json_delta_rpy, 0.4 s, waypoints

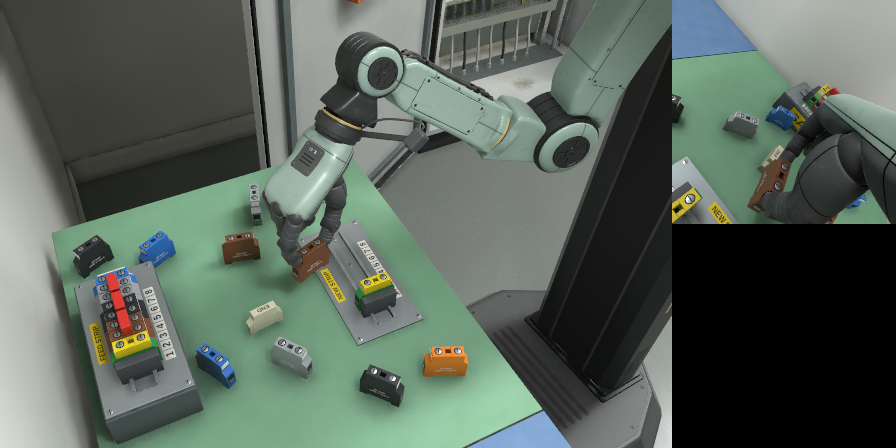R 599 -61 123, 1 -1 -100, 97 25 1, 22, tips 19 28 148, 20 85 150, 8 53 76, -13 51 68. Base. Camera 867 487 794, -34 -61 -72, -87 49 0

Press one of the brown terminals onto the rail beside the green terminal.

{"arm": {"position": {"x": -66.2, "y": 30.5, "z": -2.0}, "rotation": {"roll": -0.1, "pitch": 0.3, "yaw": -15.9}, "grip": 0.06, "thumb": {"thumb_x": 3.1, "thumb_y": 24.0, "thumb_z": -6.0}, "index": {"index_x": 4.0, "index_y": -24.0, "index_z": -6.0}, "middle": {"middle_x": 0.0, "middle_y": 1.0, "middle_z": 0.0}, "ring": {"ring_x": 0.0, "ring_y": 1.1, "ring_z": -0.3}}}
